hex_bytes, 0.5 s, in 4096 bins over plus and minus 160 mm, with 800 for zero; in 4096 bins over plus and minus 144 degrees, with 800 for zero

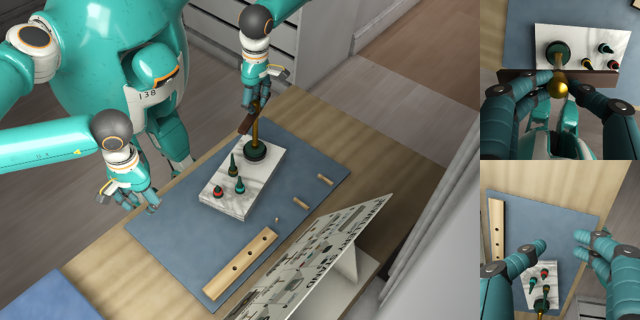R -232 757 501, 0 100 0, -89 0 45, 32, tips 0 -25 145, 12 24 147, -12 24 146. L 21 738 787, 0 100 -2, -46 -2 -89, 15, tips 0 16 144, 12 -16 146, -12 -15 146. Base. Camera 980, -2 77 64, 100 2 0

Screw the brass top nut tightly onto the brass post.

800800800800800800BDE8008008008008008008008008007EA7E98058017F4B81FFB8007F27FA80080080080080D7FA800800800
